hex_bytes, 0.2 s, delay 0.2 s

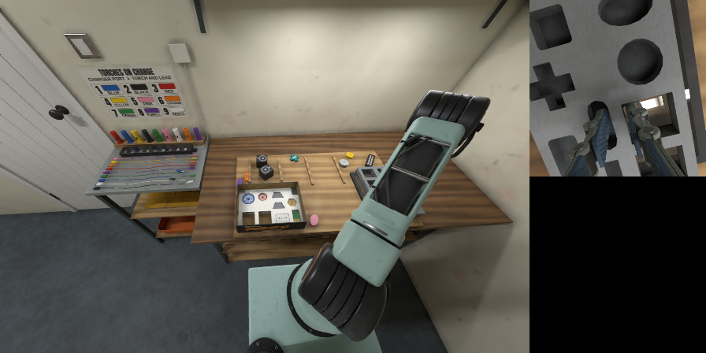R 559 665 481, 0 100 0, -100 0 -6, 24. Base. Camera 724, 0 78 63, 100 0 0

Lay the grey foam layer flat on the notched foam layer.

8008008007FC81E801F12800800800
